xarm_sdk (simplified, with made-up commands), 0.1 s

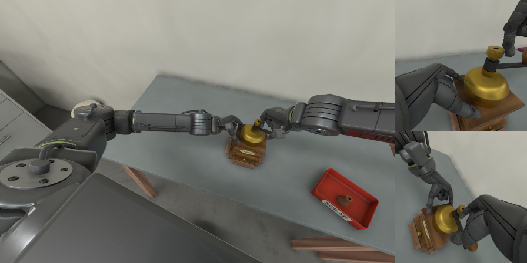R 492 -33 201, 1 0 -100, 76 64 0, 22, tips 13 14 104, 12 62 105, 6 37 63, -8 34 55, -18 33 50. L 515 45 110, 9 -67 -74, -99 -12 -1, 48, tips 18 2 105, 15 -80 106, 6 -37 60, -8 -34 54, -18 -33 49. Base. Camera 117 31 626, 53 25 -81, 43 -90 0
right.set_servo_cartesian([492.1, -33.0, 200.7, 179.8, 0.3, 130.1])
right.set_gripper_position(237)
right.move_thumb(13.0, 14.1, 104.2)
right.move_index(12.1, 61.9, 104.7)
right.move_middle(5.6, 36.5, 62.6)
right.move_ring(-8.4, 33.6, 55.5)
right.move_little(-18.0, 32.9, 49.8)
left.set_servo_cartesian([515.5, 45.3, 110.0, -179.2, -42.4, -83.4])
left.set_gripper_position(506)
left.move_thumb(17.8, 1.8, 105.2)
left.move_index(15.4, -80.5, 106.1)
left.move_middle(5.5, -37.0, 60.5)
left.move_ring(-8.0, -34.0, 53.9)
left.move_little(-18.1, -32.6, 48.7)
base.move(0.0, 0.0, 0.0)

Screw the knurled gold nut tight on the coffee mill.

right.set_servo_cartesian([491.1, -15.2, 199.7, 180.0, 0.3, 130.3])
right.set_gripper_position(234)
right.move_thumb(12.3, 13.6, 104.2)
right.move_index(12.4, 61.8, 104.9)
right.move_middle(5.6, 36.5, 62.3)
right.move_ring(-8.5, 33.7, 55.0)
right.move_little(-17.5, 33.1, 48.9)
left.set_servo_cartesian([515.8, 45.1, 104.0, -179.9, -41.9, -83.1])
left.set_gripper_position(537)
left.move_thumb(13.0, 3.7, 104.7)
left.move_index(12.6, -82.7, 105.4)
left.move_middle(5.6, -37.0, 59.8)
left.move_ring(-8.0, -34.1, 53.7)
left.move_little(-18.0, -32.7, 49.2)
